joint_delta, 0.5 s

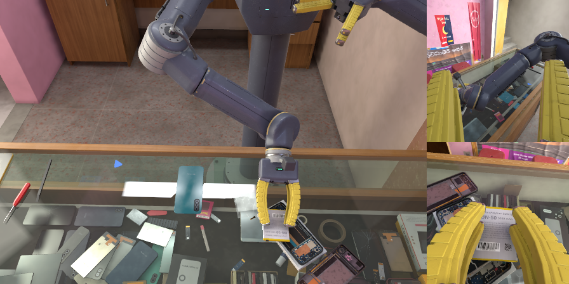R joints 90 29 -119 95 44 -81 -46, 791 -210 74, 84 -20 -51, -23 -97 0, 36. L joints 74 31 -59 142 50 -66 -93, 471 -66 412, 51 -86 -7, -84 -51 19, 110. Camera 1160 -427 798, -67 11 -74, 16 99 0

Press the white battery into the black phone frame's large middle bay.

R522538462514341741371497 L500499500500500499501500
